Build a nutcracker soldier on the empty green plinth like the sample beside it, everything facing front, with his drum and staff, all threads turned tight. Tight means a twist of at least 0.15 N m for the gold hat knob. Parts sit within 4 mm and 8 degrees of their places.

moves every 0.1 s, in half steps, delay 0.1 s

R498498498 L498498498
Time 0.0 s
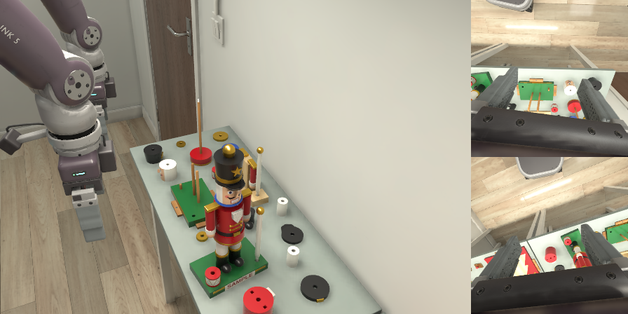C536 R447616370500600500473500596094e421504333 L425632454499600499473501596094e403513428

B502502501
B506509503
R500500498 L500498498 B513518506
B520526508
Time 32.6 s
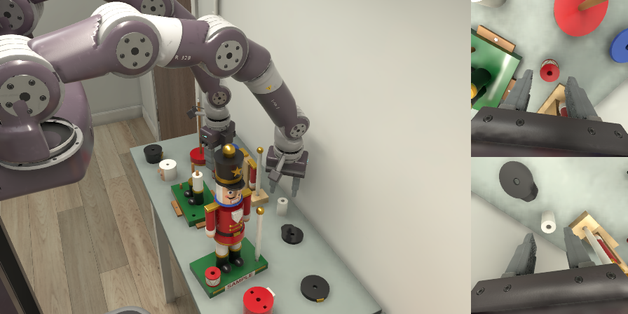C536 R534678455502599514403499524045e493568423 L490684493499600500569501572052e455566485

hold
hold
L500518500
L500536502
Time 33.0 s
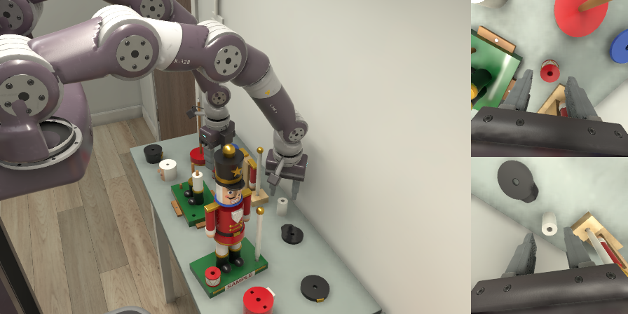C536 R534679455503599515403500525045e493569423 L489684493499600500569501572052e455566485

L498542502
L498536500
L498526500
L498514498
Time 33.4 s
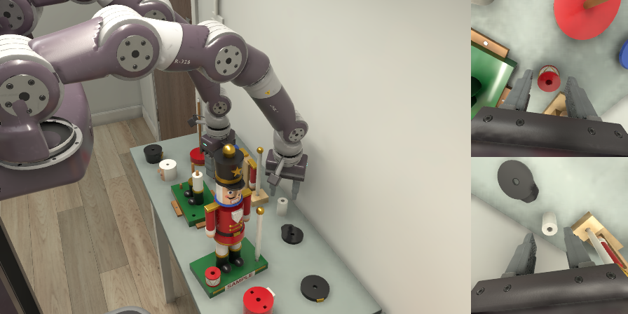C536 R534679455504599515403500525045e493569423 L490692493498600500569501572052e455574485

hold
hold
R498498500 L498498500500500498477
hold
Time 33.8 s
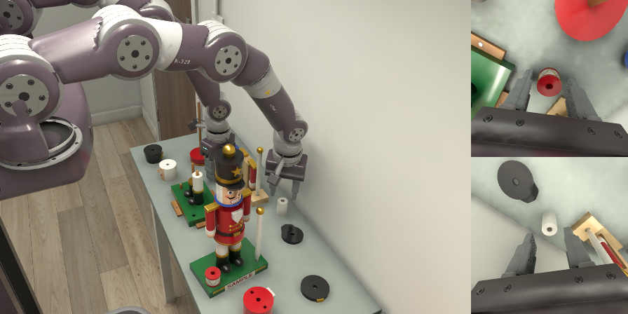C536 R534679455504599515403500525045e493569423 L490694493499600500569501572052e455576485

hold
hold
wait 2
L494470494502506500500
L483444487502516500500
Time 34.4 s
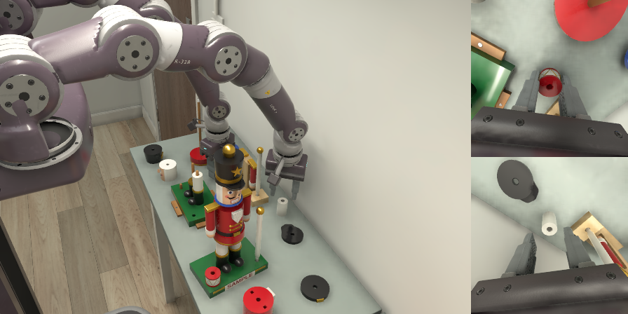C536 R534679455503599515403500525045e493569423 L490694493499600500569500572033e455576485

L454444466500530502500
L427460444500544504500
L412474430500550502500
L408482429500550502500
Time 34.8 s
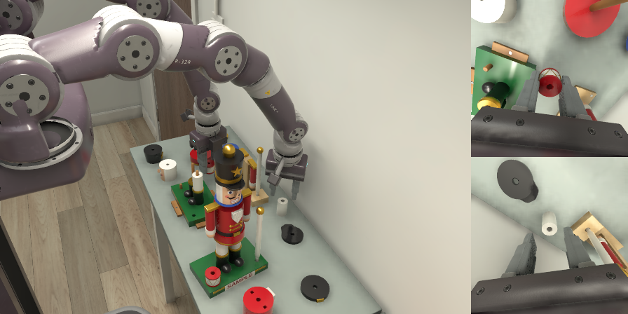C536 R534680455503599514403500525045e493569423 L481684486499600501583500556033e453563481

L423488440500542502500
L440492455500532502500
L465496476498518502500
L486498491
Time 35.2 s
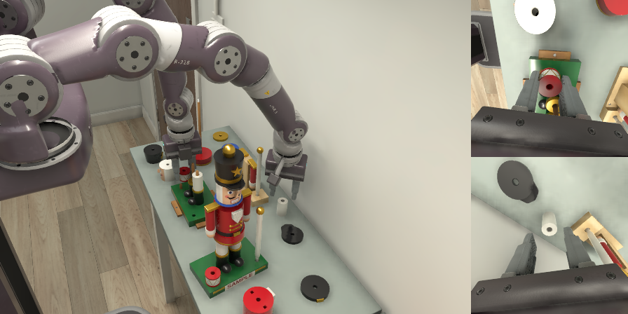C536 R534679455503599515403500525045e493569423 L467681475499600502595500531033e449556472

hold
hold
R498516502 L498508498
R498534502 L498516498
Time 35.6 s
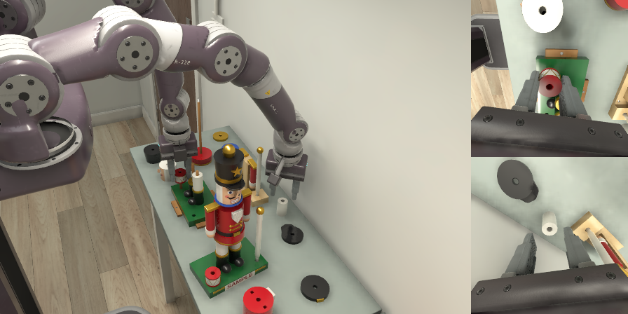C536 R534680455503599515403500525045e493569423 L464681473499600501596501526033e450555472

R498544502 L498520498
R498540500 L498518500
R496530500 L498516500
R498518500 L498514500
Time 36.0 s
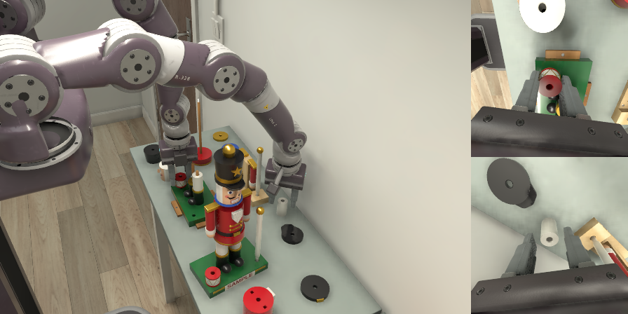C536 R534688455503599514403499525045e492579423 L464685473499600501596501526033e450559471

R498508500 L498514498
R498502498 L498512498
L498508500
hold
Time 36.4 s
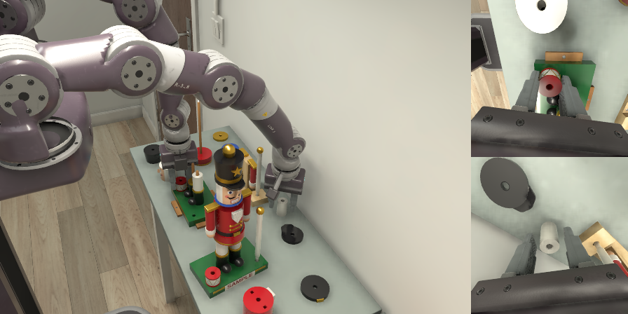C536 R534691455503599515403500525045e491582423 L464689473499600501596501526033e451563471

hold
R498498500500500500477
hold
hold
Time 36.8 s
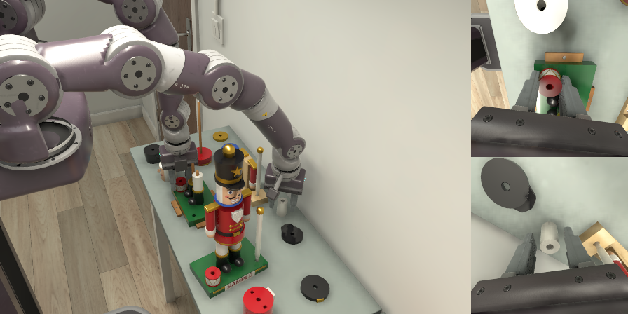C536 R534691455503599515403500525033e492582422 L464689473499600501596501526033e451563471

hold
hold
R498498500500500500495
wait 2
R488472493500496502500 L498500500500502500510
R475448483498492504500
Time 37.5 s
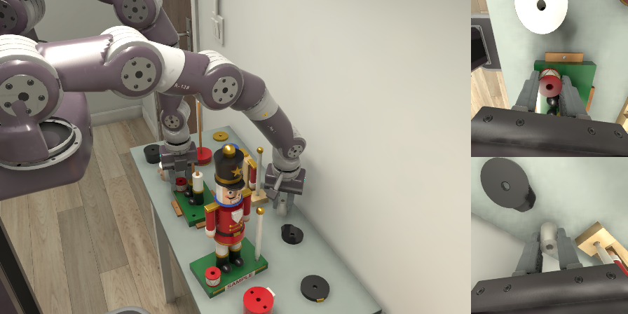C536 R534691455503599515403499524026e491582422 L464689473499600501596501526038e451563471

R452436468493484510500
R430436456491476514500 L498492498
R416434456491474514500 L498468498
R410436467493474512500 L498442502
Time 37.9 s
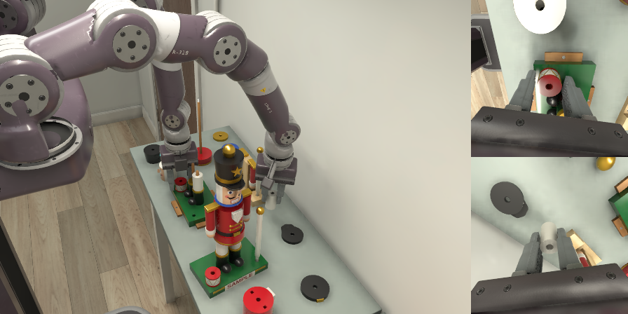C536 R524678448495599511401494512026e492565422 L464688473499600501597501526043e451563471

R405440491495472510500 L503424522502498500500
R403444513496472508500e479462513 L508418546500498500483e480428533
R403450531498472504500e471472514 L513414565e478428547
R406454543500474500500 L516416573
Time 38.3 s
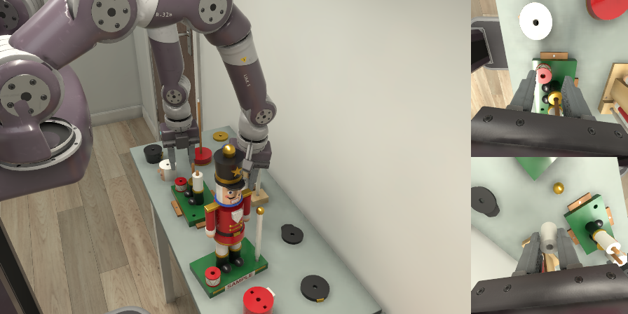C536 R505666448488599506401488492026e486548424 L466672479499600501596500526027e448549475

R409456553504474496500 L518414575
R411460557506472496500 L520414577
R413460559510472495500 L518412577502498500500
R417466556512474493500 L518412575
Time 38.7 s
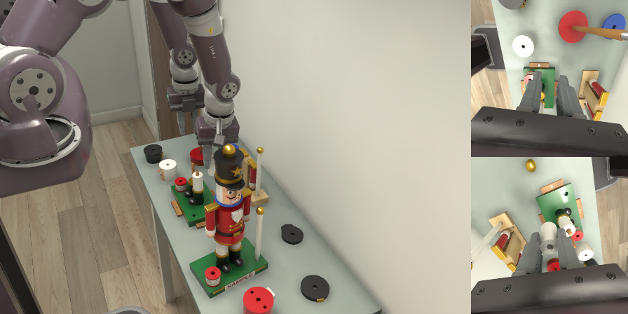C536 R487657459490599506404492473026e473537432 L470654494499600500596500526026e443535485

R434484545514478493500 L520414575500498502500
R457504530512484495500 L518420573
R479508515508490498500 L517446561
L512474543
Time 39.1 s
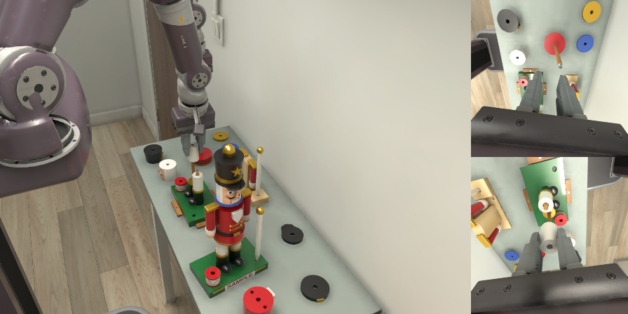C536 R475655467494599513409499459026e463534436 L474637510499600500596501527026e437524492

L505492522
hold
L498498498
hold
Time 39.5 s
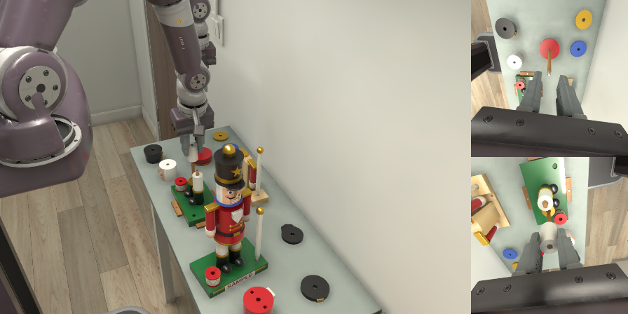C536 R475655468494599514409500458026e462534436 L476636514499600500596501527026e437524495

R498502498 L498502498
R498510498 L500522496
R498518498498500500500 L500542494502498498500
R498520498 L500556496
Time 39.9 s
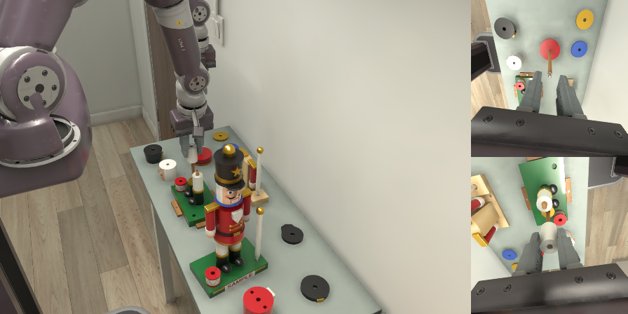C536 R474656467494599514409500458026e462535436 L475638514499600500596501527026e438525495

R498518498 L500562498
R500520498 L498560496
R498528496 L498554496
R498544498 L500540498
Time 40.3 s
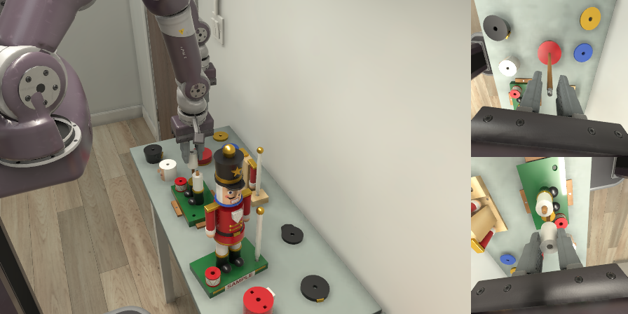C536 R474662467493599513409499458026e463539437 L475652514499600501596501528026e442534496

R498556498 L500526498
R498550498 L500512498
R498532498 L498502498
R498514498
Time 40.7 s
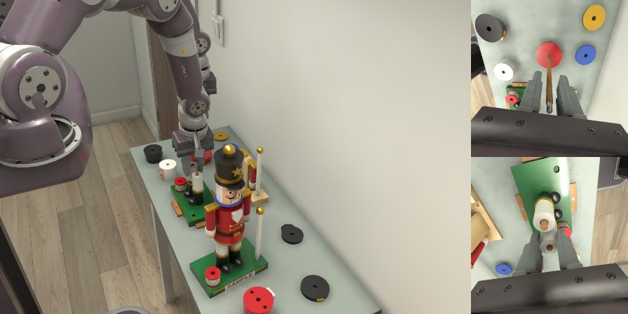C536 R474672467493599512409499458026e464549439 L476658514499600501596500528026e444540497

hold
L498498498500500500474
hold
hold
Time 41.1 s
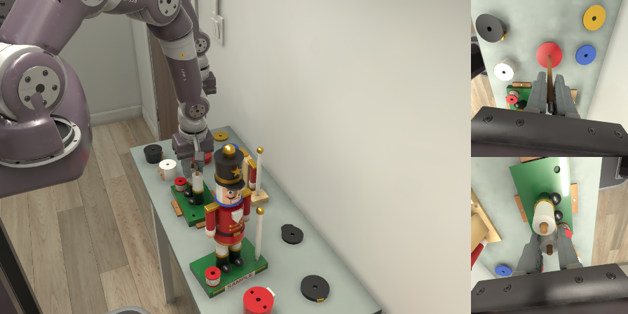C536 R474673467494599513409500458026e464551439 L475658514499600501596500528007e444540497

hold
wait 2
R500500498500500500510
hold
hold
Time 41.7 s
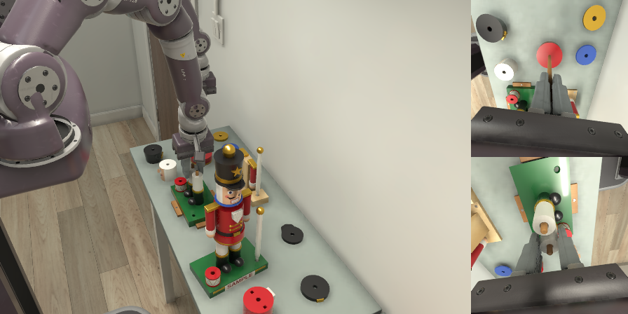C536 R474673467494599513409499458036e464551439 L475658514499600501596500528007e444540497

hold
R498486498 L498484496496500498500
R498464498 L493460490490500495500
R505448490 L479438475477500489500
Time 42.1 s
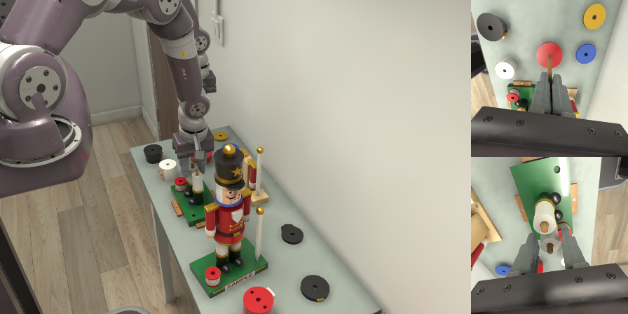C536 R474672467493599513409499458036e464550439 L475656513500600499596500528007e443539498

R519444475498500498500 L462424456461500484500
R536452462504500502540 L453418444451502480500
R548468455518500509540 L455418442449502477500
R546482460531500514540 L461426448455500478500
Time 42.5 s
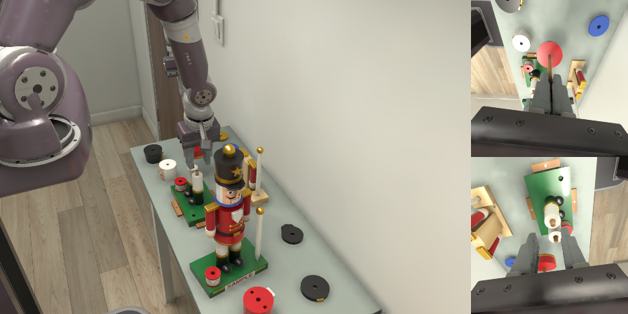C536 R479662464494599514409500458036e465540434 L469642506511596475596497529007e432527500

R531488472535500516540 L470442459463500484500
R515492487529500511540 L481460473475502489500
R506496496514500505540 L489482487
R500498500504500502530 L494494496496500498500
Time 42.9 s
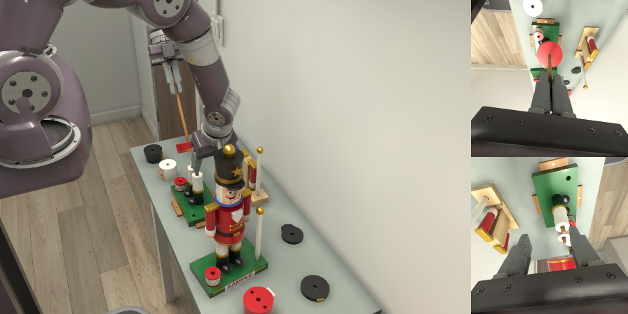C536 R486659458483592536409500459074e470544418 L463629497523584451595492530007e422522502

hold
hold
hold
hold
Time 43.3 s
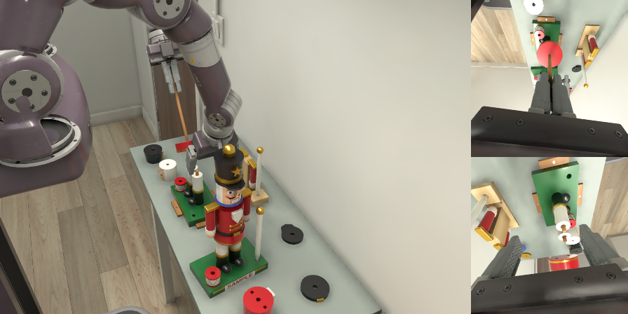C536 R486659458483592537409500459090e470544417 L463629498523583450595492530007e422522502

hold
R500472498498502498500 L500476492506516502500
R504442496496506496500 L501456480514532505500
R510424491494510496500 L508460458520548507500
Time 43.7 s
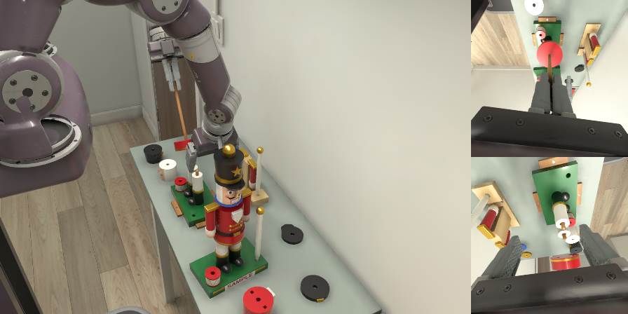C536 R486655458484592536408500460090e470542417 L463626497518585451597492523007e422520501

R515418485492512498500 L515476439526560505500
R529418480490514499500 L520490431528566503500
R545424474490514499492 L522496431528566499500
R562436463492516498500 L527498433528566495500
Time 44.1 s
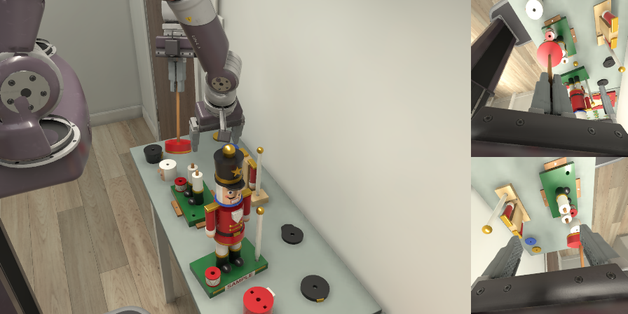C536 R491639455490594532405500468090e467527414 L466622485496594466597496478007e427515489

R580448454492518498500 L526498431528568491500
R589468447492518498500 L526496431525566487500
R595486445492518498500 L529496432523564485500
R593504443494518498500 L527496441519556485500
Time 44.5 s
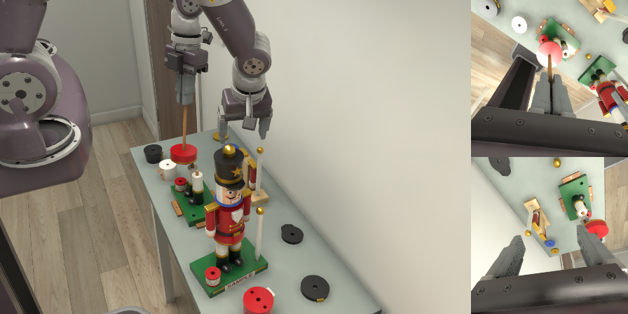C536 R509630446494596528402500480082e471521409 L472622471492599490574499433007e430513474

R593516439496518498500 L521498451513546485500
R585530438500518498500 L511498473506526492500
R575544436502518498500
R561558435504518498500 L496498502500500500500
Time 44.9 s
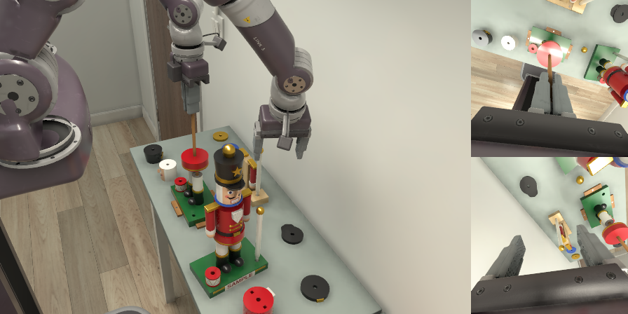C536 R528634433497596527400499493082e481527403 L476622462499600500553501415007e430513466

R551570435506518500500 L496498502
R539578438508520498500
R529584438510520497500
R523586441514518497500
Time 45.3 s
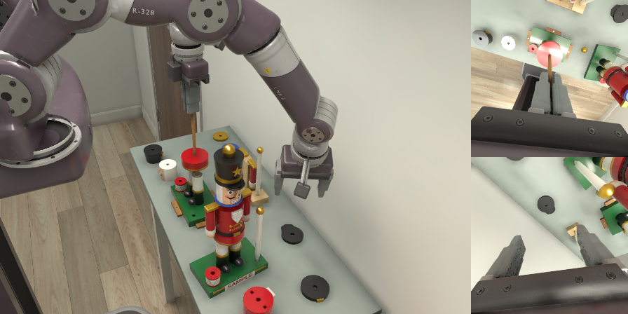C536 R538650420501595532400499506082e491541395 L476622462499600500553501415007e430513466

R521588443518518495500
R521588443520520495500
R521588445522520493500
R523586445526518491500
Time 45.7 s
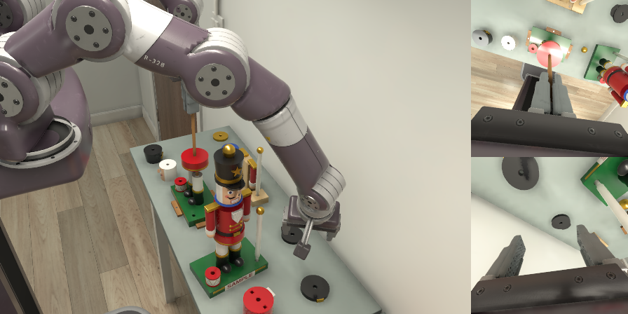C536 R542666409507590542402499518082e495559384 L476622462499600500553501415007e430513466

R521580447528518491500
R518566455526516491500
R514550467520512491500
R507526484512506493500
